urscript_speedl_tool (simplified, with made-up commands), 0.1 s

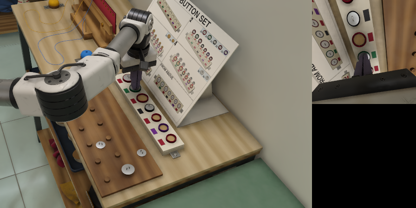R 6 733 903, 1 100 1, -89 2 -46, 1. Camera 774, 7 67 74, 100 -10 0

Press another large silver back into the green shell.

speedl(in_tool([0.002, -0.001, -0.012, 0.00, 0.00, 0.00]), a=5)
rq_move(255)
